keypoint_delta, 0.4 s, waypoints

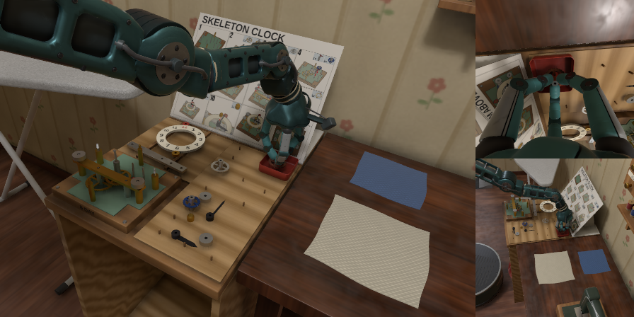R 136 459 664, 0 100 0, -88 0 -47, 8, tips 0 -12 152, 11 6 152, -10 6 152. Base. Camera 1263, 5 58 81, 100 -9 0

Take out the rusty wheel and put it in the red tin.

R500500500504500502496500498t500499500i501500500m499500500 B500500500
